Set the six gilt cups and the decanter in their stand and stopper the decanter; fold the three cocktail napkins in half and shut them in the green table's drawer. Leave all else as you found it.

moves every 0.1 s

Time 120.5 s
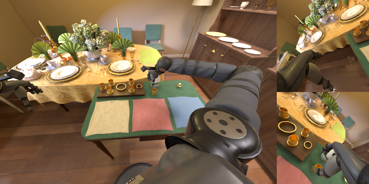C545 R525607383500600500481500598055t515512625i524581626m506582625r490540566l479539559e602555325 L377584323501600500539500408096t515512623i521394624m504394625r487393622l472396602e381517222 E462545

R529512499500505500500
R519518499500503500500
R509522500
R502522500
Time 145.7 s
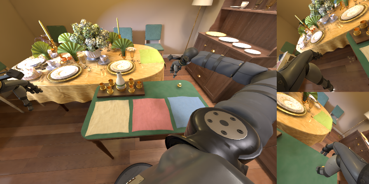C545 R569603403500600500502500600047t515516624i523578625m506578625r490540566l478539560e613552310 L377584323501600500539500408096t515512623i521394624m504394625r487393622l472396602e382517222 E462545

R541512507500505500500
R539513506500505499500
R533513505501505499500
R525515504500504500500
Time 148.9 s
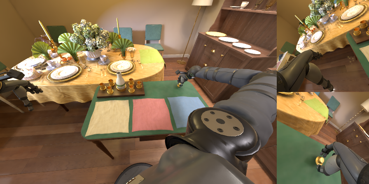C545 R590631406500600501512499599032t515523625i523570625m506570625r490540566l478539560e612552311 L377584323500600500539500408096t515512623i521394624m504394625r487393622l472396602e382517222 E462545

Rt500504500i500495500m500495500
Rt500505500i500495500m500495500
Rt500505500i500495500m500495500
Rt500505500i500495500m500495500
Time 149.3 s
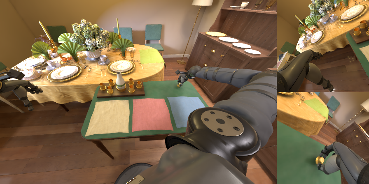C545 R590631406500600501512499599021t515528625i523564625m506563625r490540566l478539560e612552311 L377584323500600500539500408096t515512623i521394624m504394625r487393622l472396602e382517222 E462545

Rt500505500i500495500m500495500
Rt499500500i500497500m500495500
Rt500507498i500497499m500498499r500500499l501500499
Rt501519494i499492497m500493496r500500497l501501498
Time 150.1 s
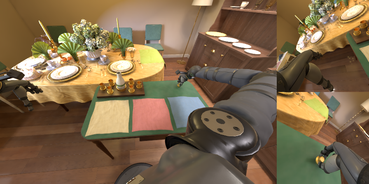C545 R590631406500600501512499599013t515533624i524561625m506560625r490540562l479539556e612552311 L377584323500600500539500408096t515512623i521394624m504394625r487393622l472396602e382517222 E462545

Rr500500497l500500498
Rt503525490i497485494m500487494r500500497l500500498
Rt502520493i498487496m500490496l500500498
R500497500r500501497l500501498
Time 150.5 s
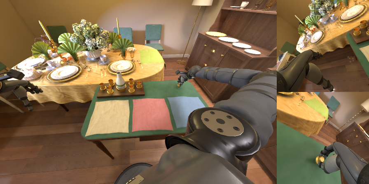C545 R590631406500600501512499599013t515533624i524561626m506560625r490540559l479539553e612552311 L377584323500600500539500408096t515512623i521394624m504394625r487393622l472396602e382517222 E462545

R500492500
R500486500l500501499e503501496
R500479500e504502493
R499474500t503521493r499501499l500501499
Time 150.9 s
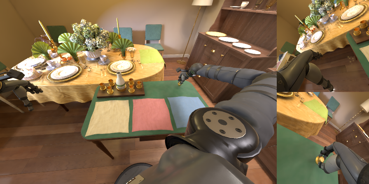C545 R590625407500600501512499599013t515532624i525561626m506559625r490541557l478541552e613552309 L377584323500600500539500408096t515512623i521394624m504394625r487393622l472396602e381517222 E462545

R497473499
R493474499499499500500t503522492i497487495r500501499l500501499
R487476499500498500500t503525490i496485494m500489495r500502499
R478478498500497500500t503528488i496484493m500488494
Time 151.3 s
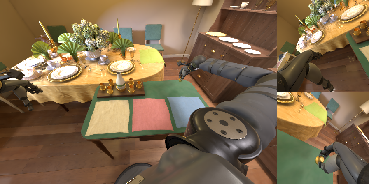C545 R587614406500600501510499599013t516533624i524561626m506559625r490542556l478542551e614551307 L377584323500600500539500408096t515512623i521394624m504394625r487393622l472396602e381517222 E462545

R469479497500496500500t504529488i496483493m500487494
R462481496500495500500
R459482496499495500500
R459482496499495500500
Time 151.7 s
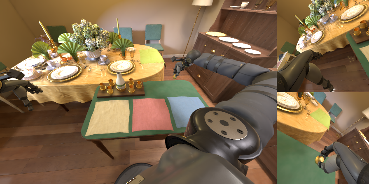C545 R572605405500600500503500600013t516533624i523561626m507559625r490543556l478542551e612552311 L377584323500600500539500408096t515512623i521394624m504394625r487393622l472396602e382517222 E462545

R459482496500495500500
R458482495500495500500
R458481495500495500500
R459481496500495500500
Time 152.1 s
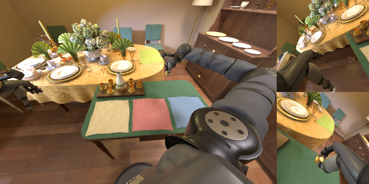C545 R553597403500600500496500600013t517533624i523561626m507559625r490543556l478542551e608553317 L377584323500600500539500408096t515512623i521394624m504394625r487393622l472396602e381516222 E462545

R459482496500495500500
R459482495499495500500
R458482495499495500500
R458482496500495500500t502529487m499487493
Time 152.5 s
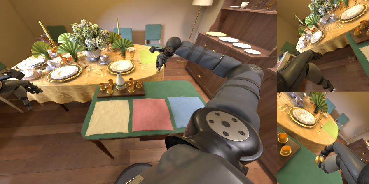C545 R535589401500600499488501599013t517533624i523561626m507559625r490543556l478542551e600554327 L377584323500600500539500408096t515512623i521394624m504394625r487393622l472396602e382516222 E462545

R459482496500495500500e478496521 Le500499500
R459482496500494500500
R459481495500494500500
R458484495500495500500t501525490i498484494m499489494
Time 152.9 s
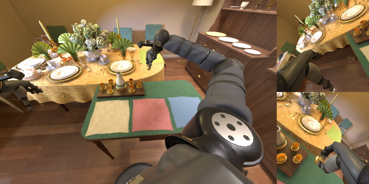C545 R516581399501600500480501598012t516533624i523561626m506559625r490543556l478542551e589553336 L377584323500600500539500408096t515512623i521394624m504394625r487393622l472396602e382516222 E462545

R457487496500495501500t500520493i498486495m499491496
R456491497500495501500
R455495497500495500500
R455497497500495500500i498487495
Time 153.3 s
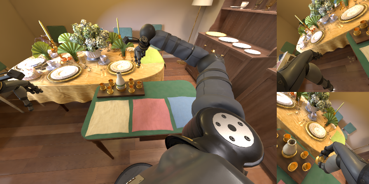C545 R497577397500600499472501596013t515532624i524561626m505559625r490543556l478542551e575551344 L377584323500600500539500408096t515512623i521394624m504394625r487393622l472396602e382517222 E462545

R455498497500495500500
R456498497500495500500
R457498497501495500500
R461499497501495501500
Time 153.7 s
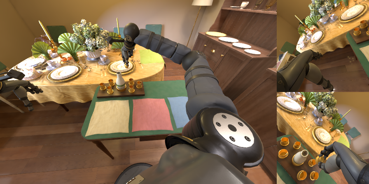C545 R477576396501600499465501594013t515532624i524561625m505559625r490543556l478542551e560550350 L377584323500600500539500408096t515512623i521394624m504394625r487393622l472396602e382516222 E462545

R467500497500495501500
R475503498500497500500
R482506499500498500500
R489510499
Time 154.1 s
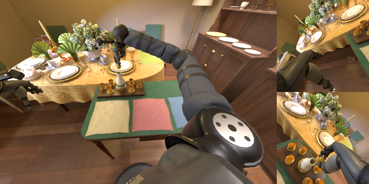C545 R465578395501600499460501592013t515532624i524561625m505559625r490543556l478542551e550550351 L377584323500600500539500408096t515512623i521394624m504394625r487393622l472396602e382516222 E462545

R495513499
R499514500
R501513500
R500509499
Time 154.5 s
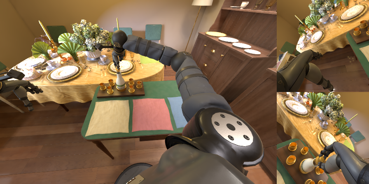C545 R464584395500600499460501592013t515532624i524561625m505559625r490543556l478542551e550553351 L377584323500600500539500408096t515512623i521394624m504394625r487393622l472396602e382516222 E462545

hold
hold
R501499500t503521493i497487495
hold
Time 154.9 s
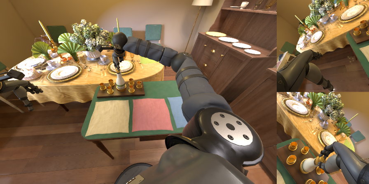C545 R464585395500600499460501592013t515532624i524561625m505559625r490543556l478542551e550553352 L377584323501600500539500408096t515512623i521394624m504394625r487393622l472396602e382517222 E462545

hold
hold
hold
R500500500501500500500
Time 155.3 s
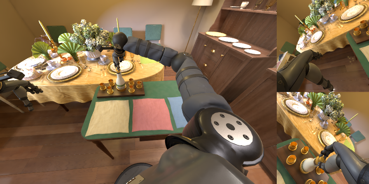C545 R464584395500600500460501592013t515532624i524561625m505559625r490543556l478542551e550553351 L377584323501600500539500408096t515512623i521394624m504394625r487393622l472396602e382517222 E462545

R500500499502500500500
R501501499502500500500
R501501499502500500500
R500501498502500501500
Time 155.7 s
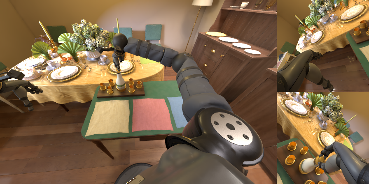C545 R464585395500600503460498592013t515532624i524561625m505559625r490543556l478542551e551554351 L377584323500600500539500408096t515512623i521394624m504394625r487393622l472396602e382517222 E462545

R500501499502500501500
R501502499
R500503499501500500500
R500505500
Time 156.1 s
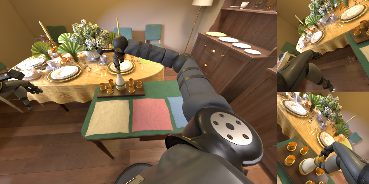C545 R464586395499600505460495591013t515532624i524561625m505559625r490543556l478542551e552554351 L377584323500600500539500408096t515512623i521394624m504394625r487393622l472396602e382517222 E462545

R500506500
R500506500
R501507499
R501507500
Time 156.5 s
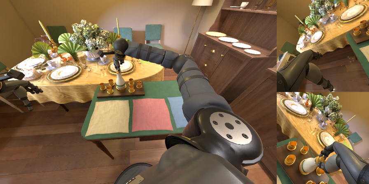C545 R464589395499600505460495591013t515532624i523561625m505559625r490543556l478542551e552555351 L377584323500600500539500408096t515512623i521394624m504394625r487393622l472396602e382517222 E462545

R500507500t502524491i497485494m501491495
R500506500t503527489i497483493m500489494
Rt503530488i497482493m500488494
hold
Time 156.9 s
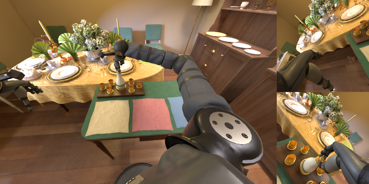C545 R464590395499600505460495591013t515532624i523561625m505559625r490543556l478542551e552556351 L377584323500600500539500408096t515512623i521394624m504394625r487393622l472396602e382517222 E462545

hold
R500503500t503529488
R500504500
R500504500
R500504500
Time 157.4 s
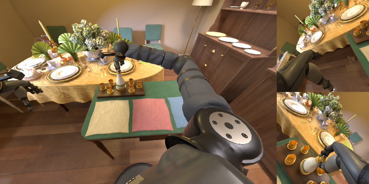C545 R464590395499600505460495591013t515533624i523561625m506559625r490543556l478542551e552556351 L377584323500600500539500408096t515512623i521394624m504394625r487393622l472396602e382517222 E462545

R500504500
R500505500
R500506500
R500507500
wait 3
R500505500
R500504500
